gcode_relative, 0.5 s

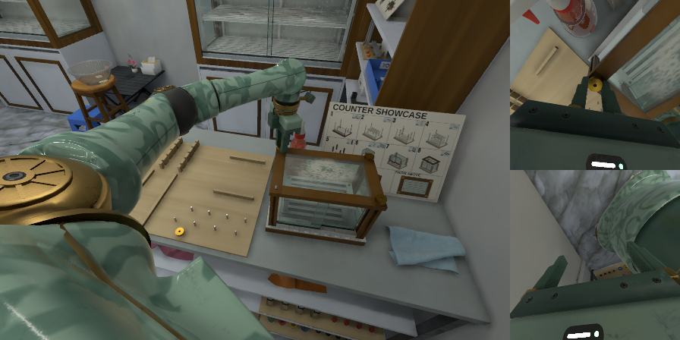R -9 -254 641, 1 0 -100, -32 95 -1, 110. L 543 381 1073, 0 1 -100, -45 -89 0, 24. Base. Camera 87 57 1516, 51 49 -71, 69 -72 0

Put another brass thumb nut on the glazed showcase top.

T2 G91 G1 X0.0 Y0.0 Z0.0 A0.0 B0.0 C-0.2 S36.1
